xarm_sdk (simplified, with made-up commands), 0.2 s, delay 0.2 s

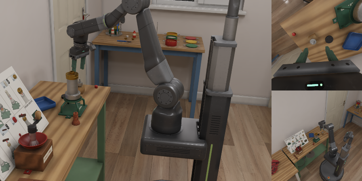R 550 -222 149, 11 -4 -99, 39 92 0, 59. Base. Camera 89 1390 737, 8 -92 -39, -99 -11 5
arm.set_servo_cartesian([549.6, -221.6, 148.9, 179.7, 6.9, 156.8])
arm.set_gripper_position(459)
base.move(0.0, 0.0, 0.0)

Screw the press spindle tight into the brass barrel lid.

arm.set_servo_cartesian([550.6, -244.3, 111.4, 180.1, 0.4, 169.3])
base.move(0.0, -0.1, 0.0)
